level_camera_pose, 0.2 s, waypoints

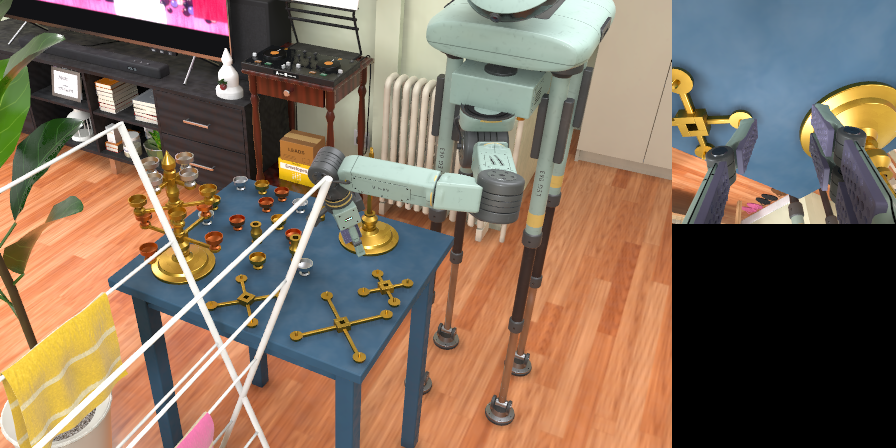R 47 963 1357, 27 94 21, -32 -12 94, 45. Base. Camera 1044, 0 56 83, 100 0 0
R512741589527594521468488594045 B500500500

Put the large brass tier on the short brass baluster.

R509741579525597504503495600045
